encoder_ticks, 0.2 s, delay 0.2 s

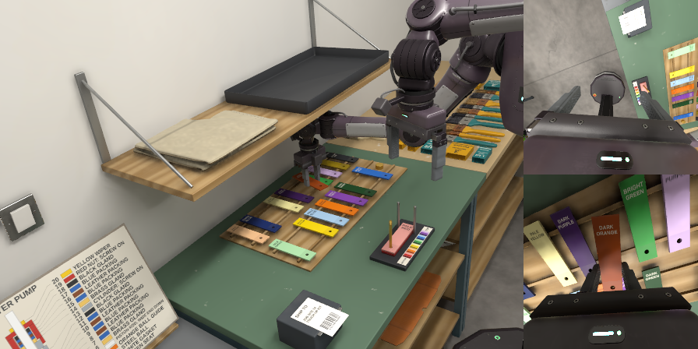R joints 17 26 55 59 -19 -89 41, 371 -665 67, 0 0 -100, -99 -17 0, 39. L joints 131 2 -116 75 -78 45 158, 512 -6 447, 0 0 -100, 0 -100 0, 110. Torso joints 866. Base. Camera 1116 641 909, -35 -81 -47, -88 45 -13
2245,2342,2668,2721,1834,1031,2510,39,3536,2070,723,2906,1158,2564,3850,110,866,0,0,2048

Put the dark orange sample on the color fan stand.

2175,2205,2630,2942,1996,954,2728,29,3536,2069,724,2905,1158,2564,3851,110,866,0,0,2048
